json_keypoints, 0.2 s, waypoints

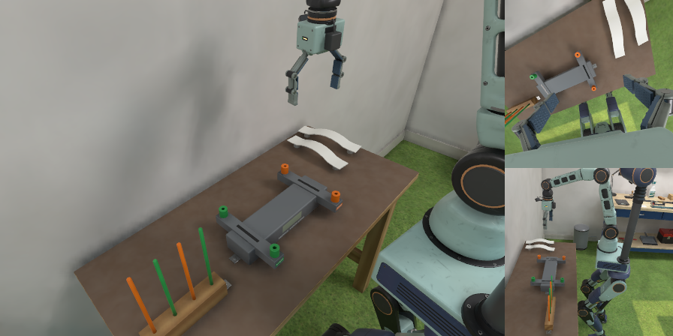R 471 -30 341, 0 0 -100, 0 -100 0, 138. Base. Camera -63 535 704, 65 -44 -62, -58 -81 -4
{"arm": {"points": [471.4, -29.6, 460.5, 471.4, 49.4, 340.5, 471.4, -108.6, 340.5]}, "base": [0.0, 0.0, 0.000]}

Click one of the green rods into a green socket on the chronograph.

{"arm": {"points": [468.7, -22.0, 459.5, 468.8, 57.0, 339.6, 468.8, -101.0, 339.5]}, "base": [0.2, -0.1, 0.001]}
